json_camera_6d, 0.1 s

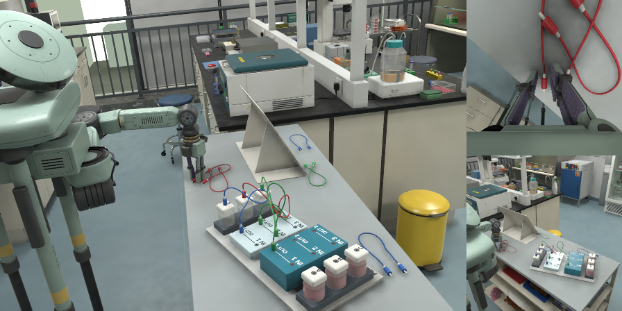R -141 78 1646, 8 91 41, 84 16 -52, 24. Base. Camera 750, -8 -91 -41
{"arm": {"position": [-0.141, 0.078, 1.646], "rotation": [0.537, -0.388, 0.749, 0.840, 0.161, -0.518], "gripper": 0.024}, "base": [0.000, 0.000, 0.000]}

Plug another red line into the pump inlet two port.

{"arm": {"position": [-0.141, 0.079, 1.646], "rotation": [0.538, -0.387, 0.749, 0.839, 0.161, -0.520], "gripper": 0.009}, "base": [0.000, 0.000, 0.000]}
